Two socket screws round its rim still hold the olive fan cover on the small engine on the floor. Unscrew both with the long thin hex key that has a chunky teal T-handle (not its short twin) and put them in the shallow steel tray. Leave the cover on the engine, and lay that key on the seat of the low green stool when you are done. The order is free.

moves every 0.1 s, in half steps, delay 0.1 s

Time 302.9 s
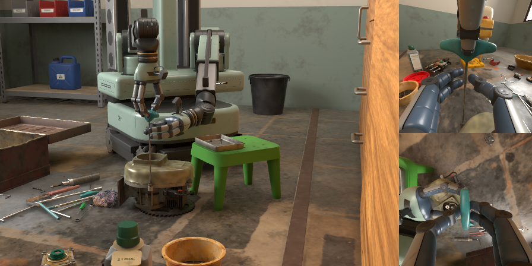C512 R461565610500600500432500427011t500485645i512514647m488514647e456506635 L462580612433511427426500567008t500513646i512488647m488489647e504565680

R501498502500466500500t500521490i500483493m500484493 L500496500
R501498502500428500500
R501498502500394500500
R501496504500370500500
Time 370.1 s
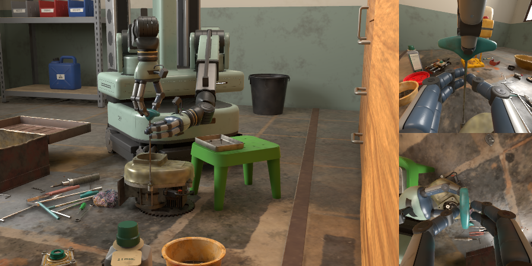C512 R461564611500600500432500427017t500482645i512516647m488515647e456505635 L462580612433511427426500567002t500510646i512491647m488491647e504565680

Rt500504500i500495500m500494500 Li500497500m500497500
Rt500499500i500495500m500499500 Li500499500
Rt500507497i500495498m500494498
Rt500516493i500490495m500488494
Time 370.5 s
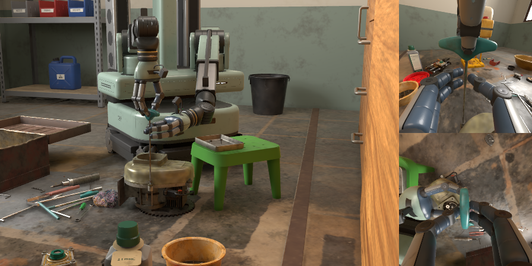C512 R461564611500600500432500427014t500482646i512513647m488513647e456505635 L462580612433511427426500567007t500513646i512488647m488488647e504565680

Rt500523489i500486493m500484492 Lm500500499
Rt500521490
R500498500500492500500i500485493
R500498500500478500500m500484493
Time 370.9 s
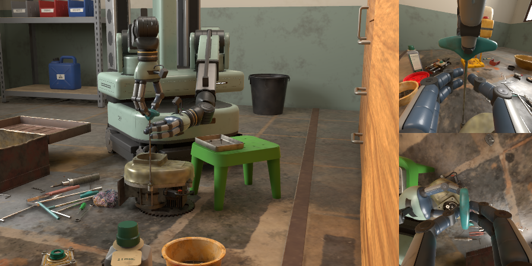C512 R461564611500600500432500427010t500484645i512512646m488512646e456505635 L462580612433511427426500567007t500513646i512489647m488488647e504565680

R500498500500448500500i500485494
R499498498500412500500
R499496498500380500500
R499496498500364500500
